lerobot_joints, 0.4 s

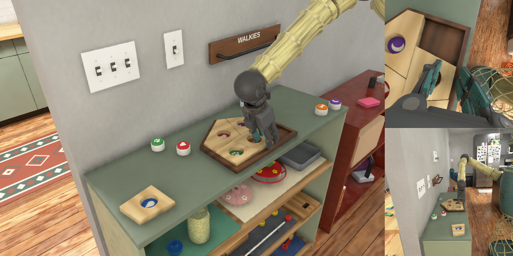R joints 125 26 54 119 -71 -85 -3, 591 -107 46, -5 -41 -91, -99 15 -1, 42. Torso joints 574. Base. Camera 199 622 582, 60 -60 -52, -73 -68 -5
{"j1.pos": 124.7, "j2.pos": 25.6, "j3.pos": 54.2, "j4.pos": 118.8, "j5.pos": -71.1, "j6.pos": -84.5, "j7.pos": -2.9, "grip.pos": 37, "t1.pos": 573.5, "forward.pos": 0.0, "left.pos": 0.0, "turn_left.pos": 0.0}

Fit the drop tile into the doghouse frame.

{"j1.pos": 126.6, "j2.pos": 24.7, "j3.pos": 57.1, "j4.pos": 117.9, "j5.pos": -69.3, "j6.pos": -87.0, "j7.pos": -6.8, "grip.pos": 31, "t1.pos": 572.1, "forward.pos": 0.1, "left.pos": 0.0, "turn_left.pos": 0.0}
